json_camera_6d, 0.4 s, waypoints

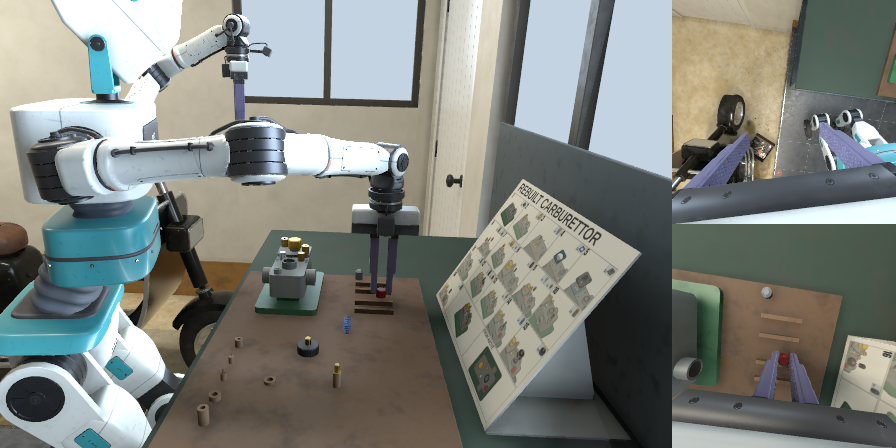R 92 127 989, -2 96 29, 100 4 -4, 19. L -282 -302 1424, -2 96 29, 22 29 -93, 128. Base. Camera 455, 2 -96 -29
{"right": {"position": [0.092, 0.127, 0.989], "rotation": [0.053, -0.293, 0.955, 0.998, 0.038, -0.044], "gripper": 0.019}, "left": {"position": [-0.282, -0.302, 1.424], "rotation": [0.976, -0.041, 0.215, 0.218, 0.291, -0.931], "gripper": 0.128}, "base": [0.000, 0.000, 0.000]}

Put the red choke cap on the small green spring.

{"right": {"position": [-0.031, 0.052, 0.941], "rotation": [0.128, -0.288, 0.949, 0.991, 0.060, -0.116], "gripper": 0.014}, "left": {"position": [-0.282, -0.302, 1.424], "rotation": [0.976, -0.041, 0.215, 0.218, 0.291, -0.931], "gripper": 0.128}, "base": [0.000, 0.000, 0.000]}
